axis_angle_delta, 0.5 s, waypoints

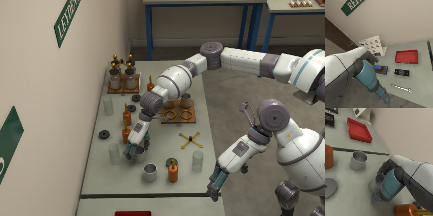R 758 -567 53, 0 0 -100, 98 18 0, 67, tips 21 14 153, 30 102 155, 6 102 155. L 777 -31 402, 0 0 -100, -100 0 0, 119, tips 22 14 152, 30 -130 154, 6 -130 154. Base. Camera 1322 352 1243, -46 -60 -65, -79 62 -1

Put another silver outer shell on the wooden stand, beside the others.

right position: 0.1 0.1 0.0; rotation: -0.19 -0.98 0.00 0.2; gripper: 3.7; thumb: 0.0 0.9 0.0; index: 0.0 -1.0 0.0; middle: 0.0 -1.0 0.0
left position: 0.0 0.0 0.0; rotation: -0.14 -0.99 0.01 0.2
base: 0.0 -0.1 0.0
